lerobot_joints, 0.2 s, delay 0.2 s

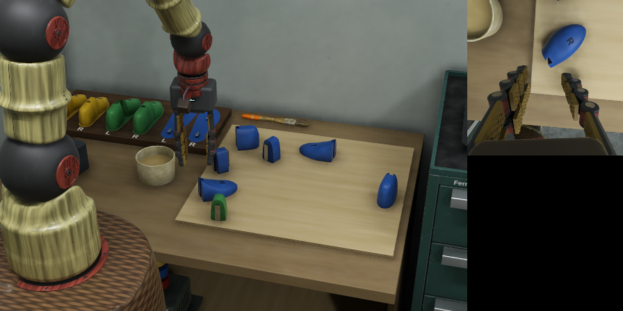R joints 13 8 34 106 1 32 -22, 488 -104 915, 0 1 -100, 12 -99 -1, 46. Torso joints 228. Base. Camera -886 -600 1822, 81 24 -53, 27 -96 -2
{"j1.pos": 13.3, "j2.pos": 7.8, "j3.pos": 33.5, "j4.pos": 106.4, "j5.pos": 1.4, "j6.pos": 32.0, "j7.pos": -21.5, "grip.pos": 35, "t1.pos": 228.1, "forward.pos": 0.0, "left.pos": 0.0, "turn_left.pos": 0.0}

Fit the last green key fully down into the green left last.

{"j1.pos": 22.0, "j2.pos": 7.2, "j3.pos": 36.1, "j4.pos": 109.2, "j5.pos": 0.2, "j6.pos": 27.4, "j7.pos": -30.1, "grip.pos": 35, "t1.pos": 227.9, "forward.pos": 0.0, "left.pos": 0.2, "turn_left.pos": 0.0}
